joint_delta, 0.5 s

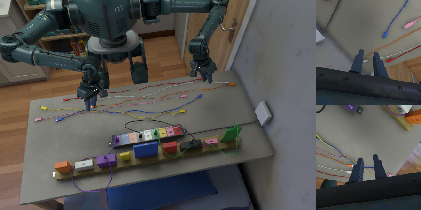R joints 106 27 -103 103 87 -92 29, 474 -121 164, 22 -24 -95, 68 -66 32, 23. L joints 102 78 -100 116 72 -95 -16, 413 426 146, 15 33 -93, -78 -54 -31, 23. Torso joints 409. Base. Camera 1072 66 1052, -52 10 -85, 18 98 0

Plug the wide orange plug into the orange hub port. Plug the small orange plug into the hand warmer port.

R481457453557540435426500 L460573469465381515250500 B500500500
